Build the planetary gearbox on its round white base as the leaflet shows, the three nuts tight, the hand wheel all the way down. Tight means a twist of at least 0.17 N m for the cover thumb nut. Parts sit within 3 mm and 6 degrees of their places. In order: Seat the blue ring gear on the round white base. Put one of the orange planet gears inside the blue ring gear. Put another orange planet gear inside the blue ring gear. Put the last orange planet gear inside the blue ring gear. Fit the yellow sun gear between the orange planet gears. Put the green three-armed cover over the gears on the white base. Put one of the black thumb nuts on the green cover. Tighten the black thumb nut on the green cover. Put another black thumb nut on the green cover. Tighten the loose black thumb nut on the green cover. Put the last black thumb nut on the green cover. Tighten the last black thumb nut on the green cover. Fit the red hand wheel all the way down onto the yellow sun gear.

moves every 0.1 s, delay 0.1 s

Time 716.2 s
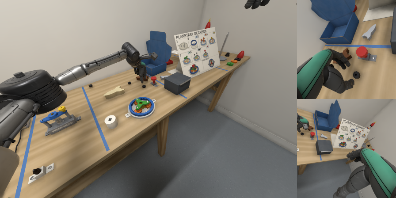C541 R556496314500600500509500600096t515488623i521606624m504606625r487607622l472604602e603498241 L484575388500600501485501401036t515478624i524428625m506428625r490460566l479461560e420531303

hold
hold
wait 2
L500506501499500500500
L501514502
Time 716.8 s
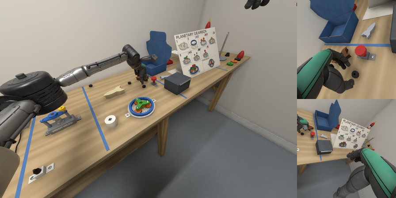C541 R556496314500600500509500600096t515488623i521606624m504606625r487607622l472604602e603498241 L484576388500600501485501401036t515478624i524428625m506428625r490460566l479461560e420532302

L501521501
L500524501
L500521500500500500500
L500515499
